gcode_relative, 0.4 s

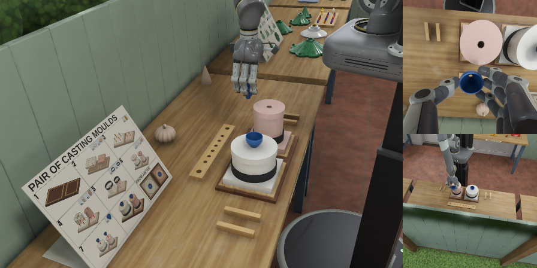R 413 154 1052, 0 0 -100, -28 96 0, 48, tips 0 -33 175, 30 26 176, 0 38 179, -30 25 177. Base. Camera -223 1162 1619, 55 -63 -54, -78 -62 -7

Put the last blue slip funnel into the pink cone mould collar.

G91 G1 X-66.9 Y-0.6 Z5.9 A0.5 B-0.1 C-0.5 S33.3
